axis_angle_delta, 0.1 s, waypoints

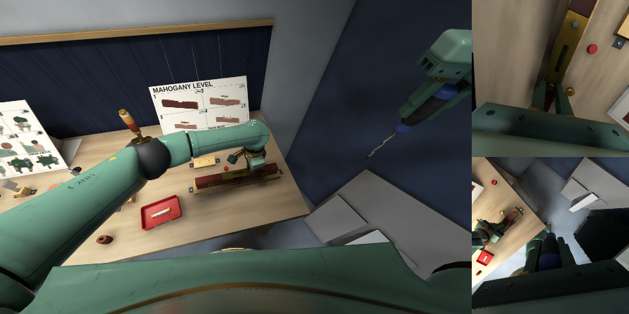R 334 -373 432, 0 -2 -100, -30 -95 2, 29. L 434 -86 81, 0 -1 -100, 97 25 0, 18. Base. Head -4 54. Camera 108 -5 628, 58 -4 -81, -6 -100 0

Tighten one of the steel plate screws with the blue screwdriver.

right position: 0.0 0.1 0.1; gripper: 0.0
left position: 0.0 0.0 0.0; rotation: 0.00 0.00 1.00 16.7; gripper: 1.6
base: 0.0 -0.1 0.0
head: -0.1 0.0
